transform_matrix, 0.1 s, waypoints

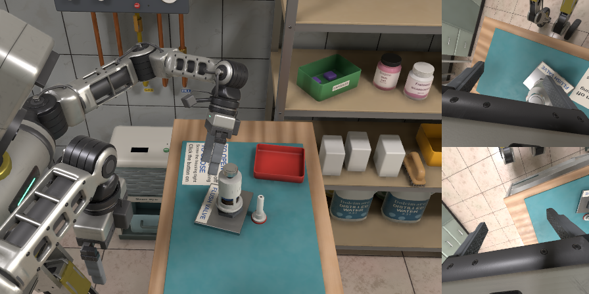R 324 -110 326, 0 0 -100, 0 100 0, 110. L 437 218 236, -14 -55 -83, -28 82 -49, 110. Base. Camera 584 -580 1018, -11 73 -67, 99 16 1
right matrix: -1.000 0.000 -0.001 0.324 0.000 1.000 0.000 -0.110 0.001 0.000 -1.000 0.326; gripper: 0.110
left matrix: -0.949 -0.283 -0.139 0.437 -0.166 0.822 -0.545 0.218 0.269 -0.495 -0.827 0.236; gripper: 0.110
base: 0.000 0.000 0.000

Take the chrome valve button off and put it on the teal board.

right matrix: -1.000 0.000 0.000 0.323 0.000 1.000 0.001 -0.110 0.000 0.001 -1.000 0.327
left matrix: -0.988 -0.129 -0.089 0.455 -0.095 0.945 -0.312 0.241 0.125 -0.300 -0.946 0.229
